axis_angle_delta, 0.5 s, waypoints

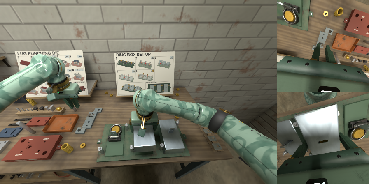R 373 -41 118, -1 0 -100, -1 100 0, 99. L 466 300 209, -1 0 -100, -2 100 0, 18. Base. Camera 138 -4 571, 76 -4 -65, -5 -100 0

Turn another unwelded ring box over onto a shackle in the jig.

right position: 0.0 0.0 -3.0; rotation: 0.79 -0.59 0.16 0.5; gripper: 8.9
left position: 0.1 0.1 0.0; rotation: -0.92 -0.38 -0.04 0.7
base: 0.0 0.0 0.0
